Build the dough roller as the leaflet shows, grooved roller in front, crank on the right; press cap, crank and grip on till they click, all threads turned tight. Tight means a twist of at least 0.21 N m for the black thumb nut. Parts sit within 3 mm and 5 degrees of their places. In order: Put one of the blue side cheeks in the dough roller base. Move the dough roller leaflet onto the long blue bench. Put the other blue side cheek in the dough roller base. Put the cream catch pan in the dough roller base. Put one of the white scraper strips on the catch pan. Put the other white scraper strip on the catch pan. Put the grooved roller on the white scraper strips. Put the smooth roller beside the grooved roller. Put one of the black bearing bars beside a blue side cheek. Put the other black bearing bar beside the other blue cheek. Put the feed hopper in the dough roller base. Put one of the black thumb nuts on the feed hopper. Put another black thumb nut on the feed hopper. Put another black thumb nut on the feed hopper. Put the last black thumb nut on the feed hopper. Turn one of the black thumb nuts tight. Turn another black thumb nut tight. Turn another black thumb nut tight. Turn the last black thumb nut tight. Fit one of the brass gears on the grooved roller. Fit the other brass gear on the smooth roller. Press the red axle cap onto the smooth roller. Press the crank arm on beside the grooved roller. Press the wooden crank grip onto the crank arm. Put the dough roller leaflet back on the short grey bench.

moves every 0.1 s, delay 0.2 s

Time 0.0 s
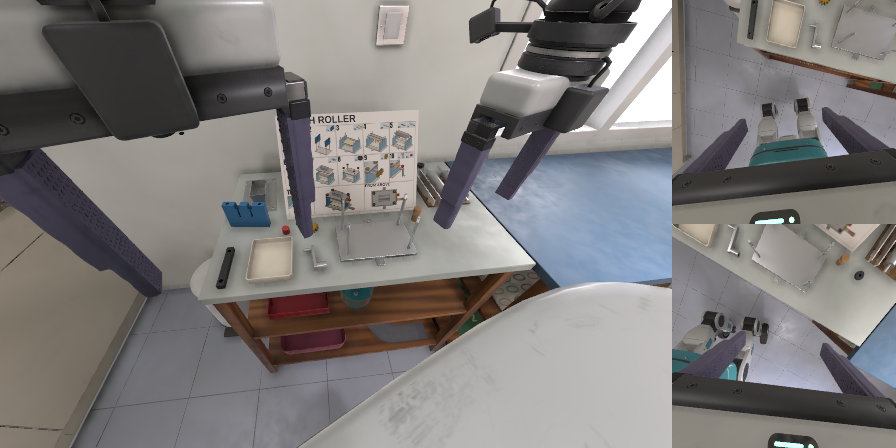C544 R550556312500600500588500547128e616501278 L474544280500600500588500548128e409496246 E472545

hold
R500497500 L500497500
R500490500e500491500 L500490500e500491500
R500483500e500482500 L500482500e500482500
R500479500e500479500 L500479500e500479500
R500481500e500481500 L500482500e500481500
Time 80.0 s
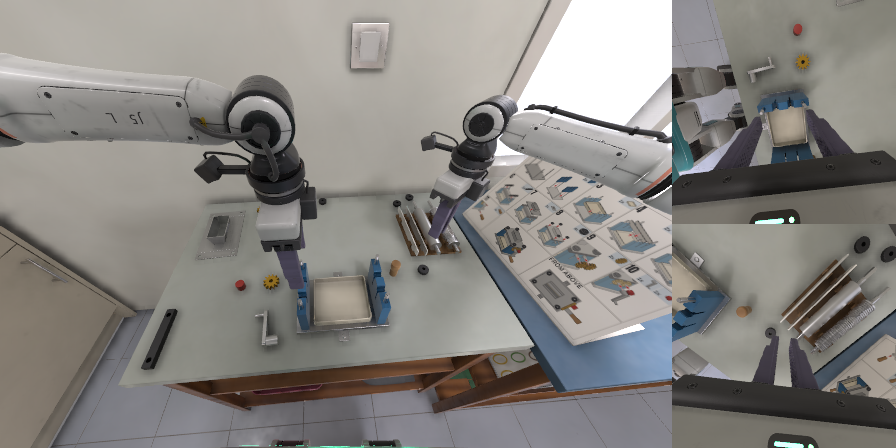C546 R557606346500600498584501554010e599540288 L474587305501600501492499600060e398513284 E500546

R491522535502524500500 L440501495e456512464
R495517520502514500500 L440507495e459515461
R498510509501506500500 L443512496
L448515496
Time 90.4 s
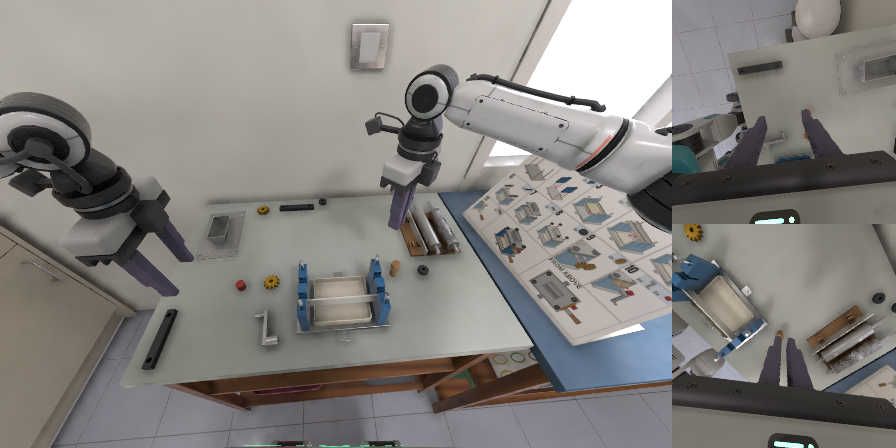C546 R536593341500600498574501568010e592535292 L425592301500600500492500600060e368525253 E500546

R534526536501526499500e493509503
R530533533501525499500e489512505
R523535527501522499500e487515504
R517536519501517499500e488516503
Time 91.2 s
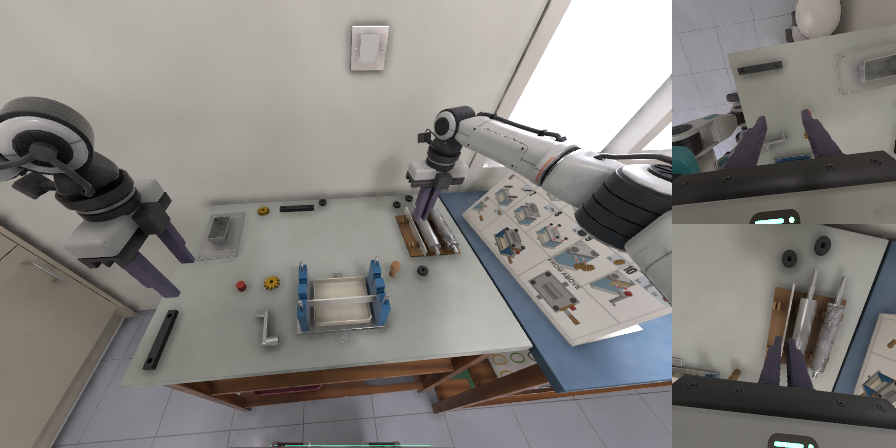C546 R558616365500600499599501510010e584544295 L425593301500600500492500600060e368525253 E500546

hold
hold
R500506500
R500513500
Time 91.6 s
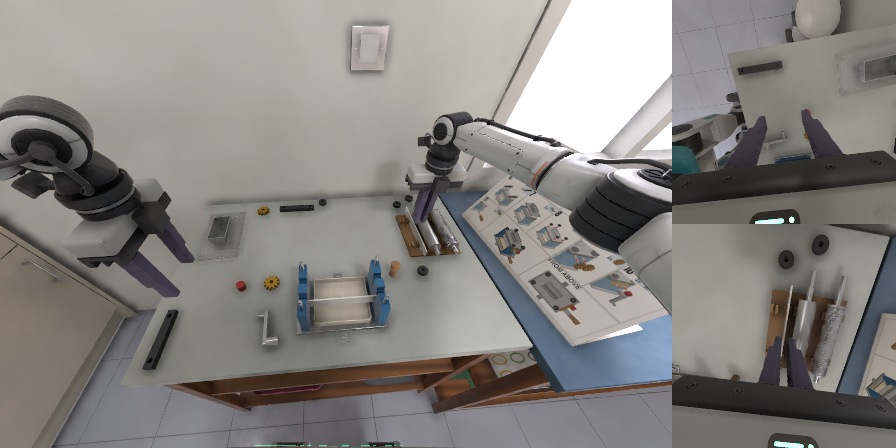C546 R558618365500600499600500509010e584545295 L425593301500600500492500600060e368525253 E500546

R499521500501500500500
R499525501
R500519501
R499511500
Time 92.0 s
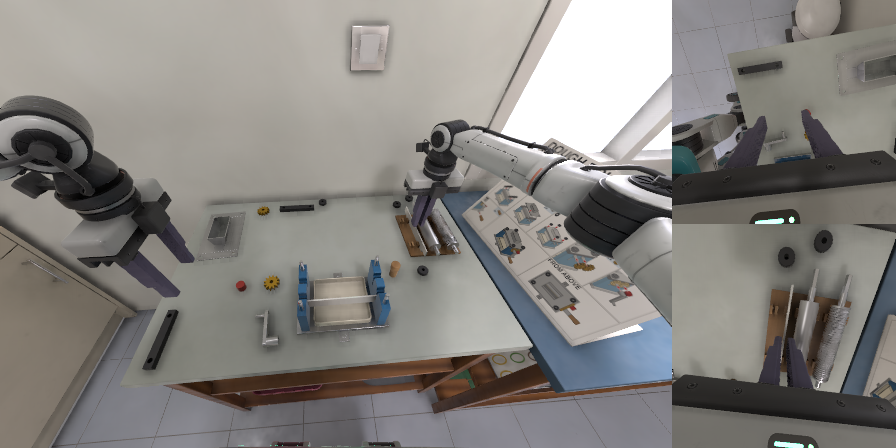C546 R558625365500600500600500509010e583549295 L425593301500600500492500600060e368525253 E500546

R500505500
hold
hold
hold
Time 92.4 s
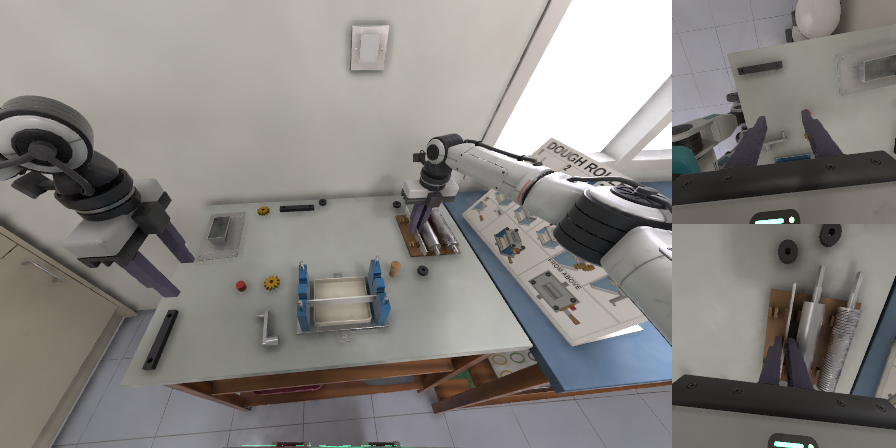C546 R558629365500600500600500509010e582550295 L425593301500600500492500600060e368525253 E500546

R500500500500500500490
hold
hold
hold
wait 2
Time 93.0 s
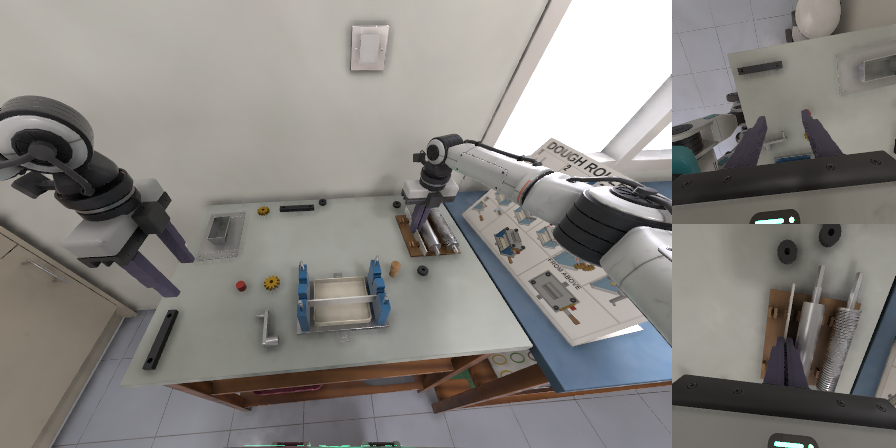C546 R558629365500600500600500509002e582550295 L425593301500600500492500600060e368525253 E500546

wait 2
R500493500
R499483499
R497467497500496500500
R494453495500492500500
R491445491499486500500e509473498
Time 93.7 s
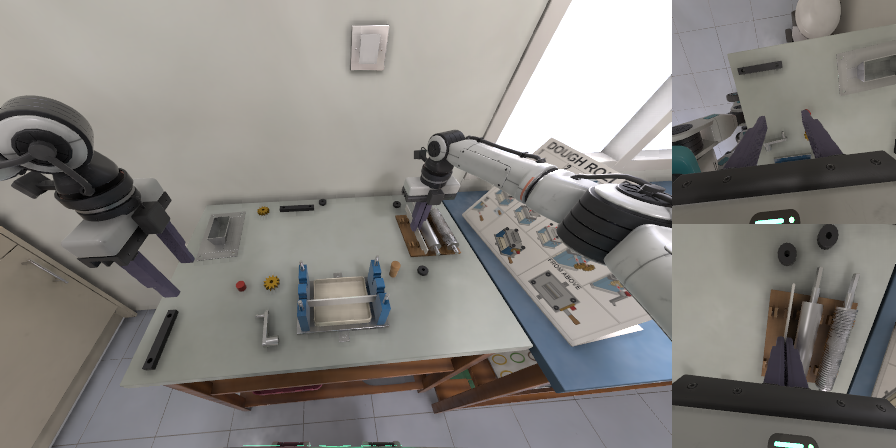C546 R558624365500600501599500510002e585547294 L425593301500600500492500600060e368525253 E500546

R487443487499479500500e507470499 Le500499500
R482444483499476499500e504473499
R478448480499476500500e502475498
R472453475499475500500e500480499
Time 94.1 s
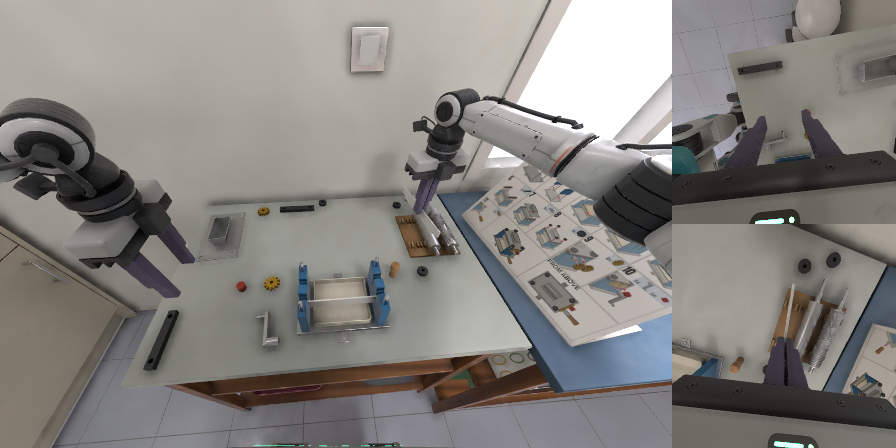C546 R553600360500600501594500535002e588535294 L425593301500600500492500600060e368525253 E500546

R467460470499475500500e498483499
R461470466499475500500
R458481462499475500500
R456491461499475500500
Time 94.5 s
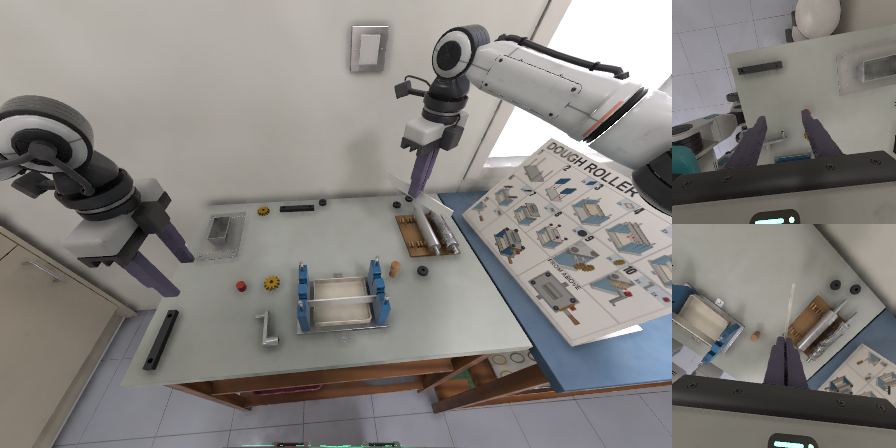C546 R540579348500600501574499568002e588527293 L425593301500600500492500600060e368525253 E500546

R455502460499476500500
R456513461499476501500
R458522463499475501500e486508506
R462532466499475501500
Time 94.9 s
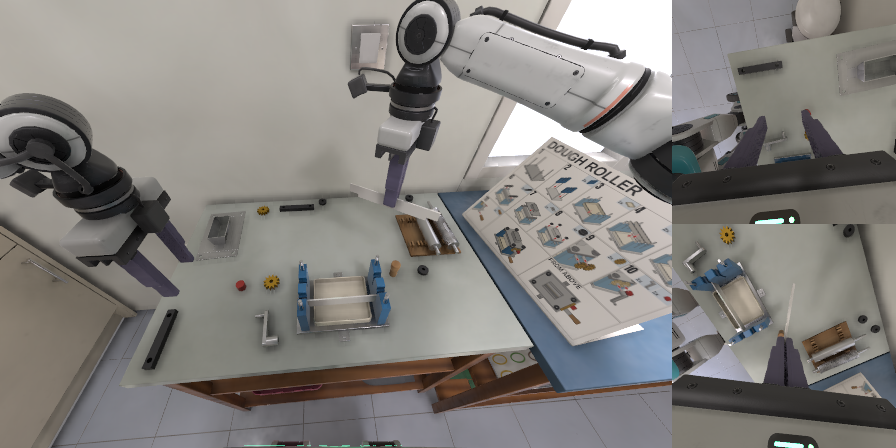C546 R520577331501600501543499591002e583527295 L425592301500600500492500600060e368525253 E500546

R466540470499476501500
R473545477500479501500
R481543483500482500500
R489532490500488500500
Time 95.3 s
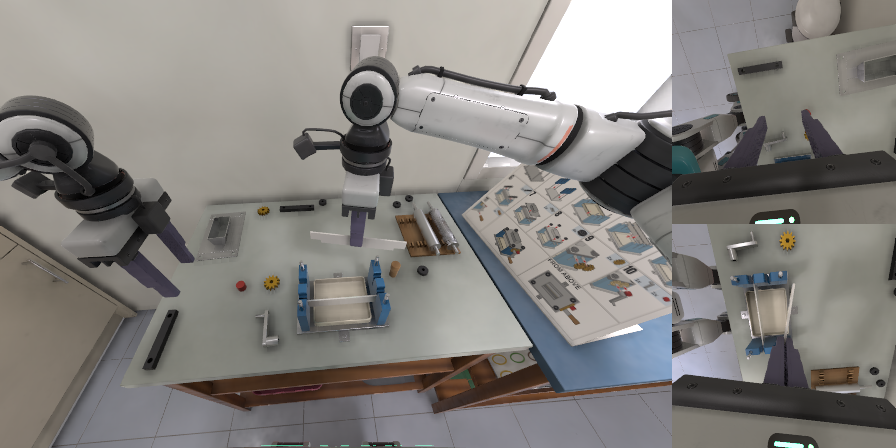C546 R504593316500600500506500600002e576535298 L425593301500600500492500600060e368525253 E500546

R495520495500495501500
R499509498500499501500
hold
R500500501
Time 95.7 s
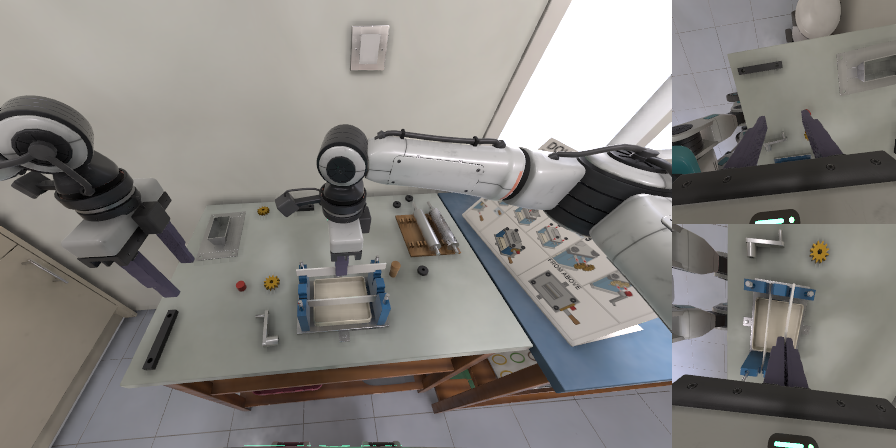C546 R500605312500600500491500600002e574541298 L425593301500600500492500600060e368525253 E500546

hold
R500501500
R499506500504500500500
R499512500508500501500
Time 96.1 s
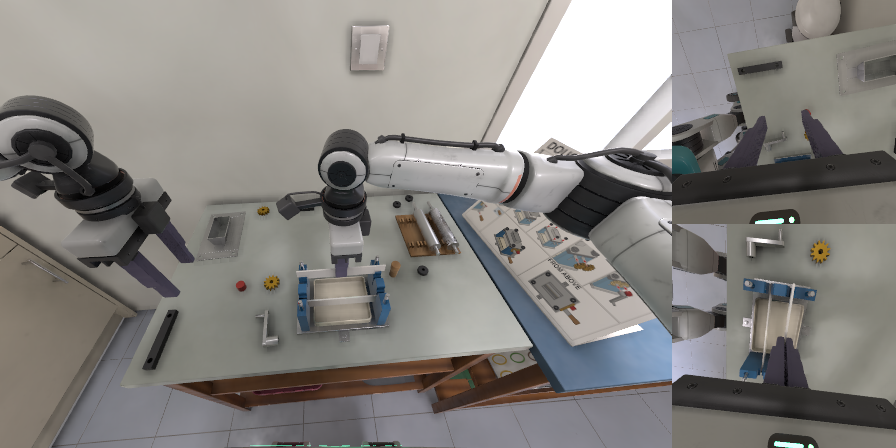C546 R500606312500600500491500600002e574541298 L425593301500600500492500600060e368525253 E500546

R499514500510500501500
R499513500509500501500
R499510500506500501500
R500507500502500500500
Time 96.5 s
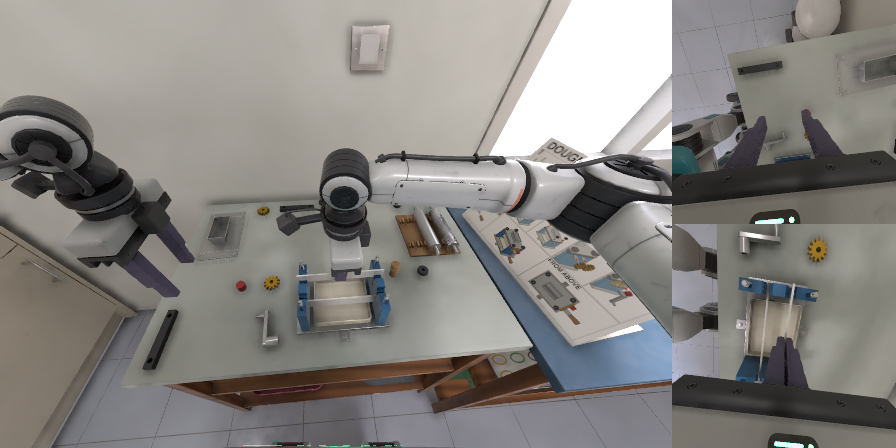C546 R499611312499599512491488599002e575543297 L425593301500600500492500600060e368525253 E500546

hold
R501502499
R501503498
R501503497
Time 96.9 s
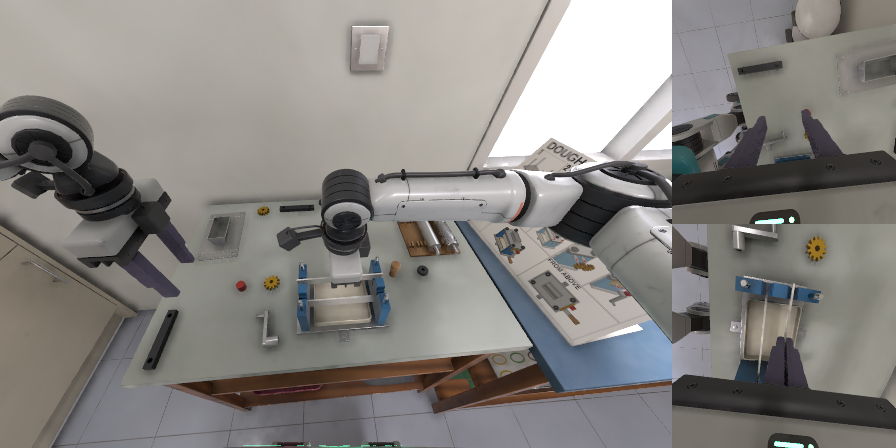C546 R499613312498599516491484598002e576544297 L425593301500600500492500600060e368525253 E500546

R501503495
R501502496498500500500
R500502497495500499500
R500502498491500499500e497498501
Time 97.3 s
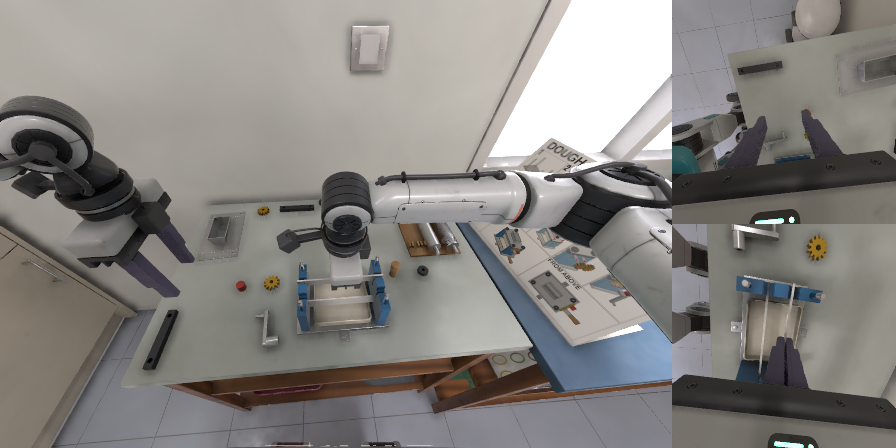C546 R500613312498599516491484598002e576544297 L425593301500600500492500600060e368525253 E500546

R500502499489500499500
R500502500489500500500
R499501500493500500500
hold
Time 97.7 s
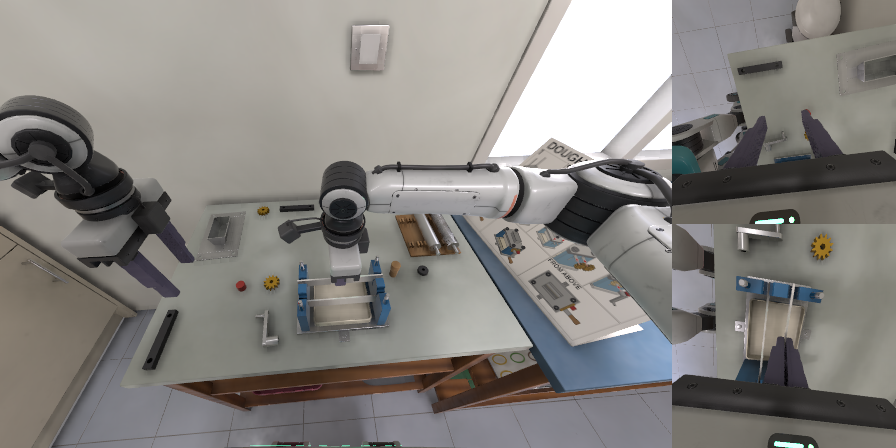C546 R500614312500600503491497600002e574544298 L425593301500600500492500600060e368525253 E500546

hold
hold
R501504500
R501509500
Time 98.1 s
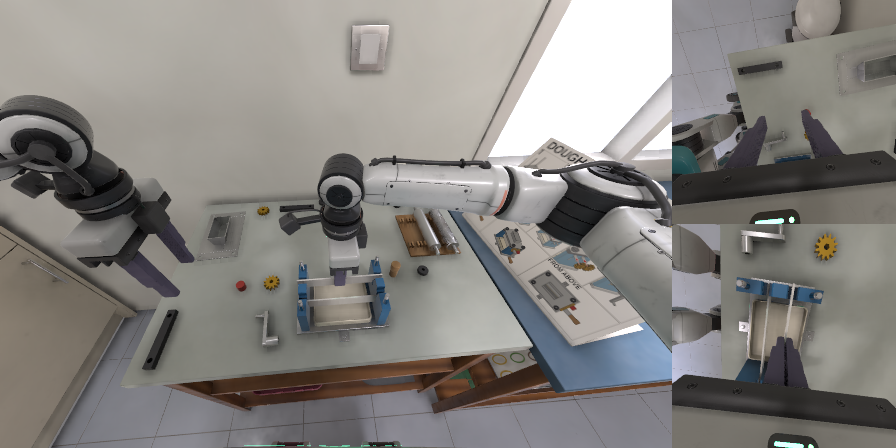C546 R499614312500600500491500600002e573544298 L425593301500600500492500600060e368525253 E500546

R500514500
R500515500
R500511500
R500506500
